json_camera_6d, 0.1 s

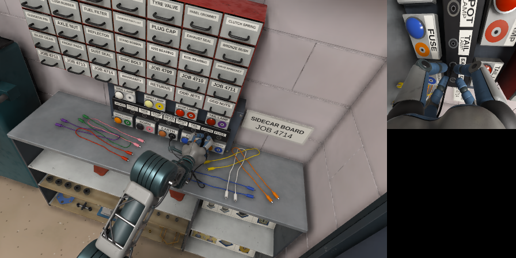R 46 52 1110, 40 -49 78, 77 -29 -58, 33, tips 0 -26 157, 20 0 158, 0 26 157, -20 0 158. Base. Camera 1644, 14 -70 -70
{"arm": {"position": [0.046, 0.052, 1.110], "rotation": [-0.501, -0.826, -0.258, 0.766, -0.285, -0.576], "gripper": 0.033, "thumb": [0.000, -0.026, 0.157], "index": [0.020, 0.000, 0.158], "middle": [0.000, 0.026, 0.157], "ring": [-0.020, 0.000, 0.158]}, "base": [0.000, 0.000, 0.000]}

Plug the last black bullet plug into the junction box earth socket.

{"arm": {"position": [0.032, 0.077, 1.083], "rotation": [-0.503, -0.831, -0.240, 0.769, -0.303, -0.563], "gripper": 0.033, "thumb": [0.000, -0.026, 0.157], "index": [0.020, 0.000, 0.157], "middle": [0.000, 0.026, 0.157], "ring": [-0.021, 0.000, 0.158]}, "base": [0.000, 0.000, 0.000]}
